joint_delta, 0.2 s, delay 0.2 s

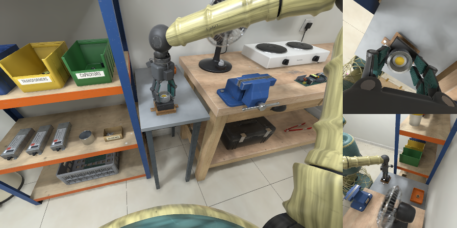R joints 138 33 50 111 124 70 36, 661 -113 82, 0 -1 -100, 37 -93 1, 69. Torso joints 415. Base. Camera 131 -20 450, 72 -17 -67, -23 -97 0

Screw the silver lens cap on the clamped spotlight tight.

R443535577501449550062500 B500500500
